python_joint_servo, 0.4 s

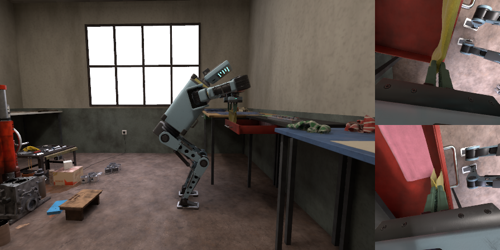R joints 144 34 -90 124 -73 90 1, 400 -109 861, 0 -1 -100, -100 1 0, 3. L joints 139 33 -84 124 105 -94 2, 398 98 863, 0 -1 -100, -100 0 0, 7. Torso joints 240. Base. Camera 29 -1698 921, -2 99 -11, 100 2 0
right.servo_j([2.513, 0.597, -1.571, 2.171, -1.276, 1.578, 0.015])
right.gripper.move(0.003)
left.servo_j([2.425, 0.572, -1.470, 2.164, 1.838, -1.637, 0.038])
left.gripper.move(0.007)
torso.move(0.240)
base.move(0.000, 0.000, 0.000)

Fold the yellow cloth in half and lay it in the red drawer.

right.servo_j([2.461, 0.594, -1.601, 2.143, -1.323, 1.560, -0.015])
right.gripper.move(0.000)
left.servo_j([2.372, 0.571, -1.500, 2.132, 1.795, -1.620, -0.001])
left.gripper.move(0.004)
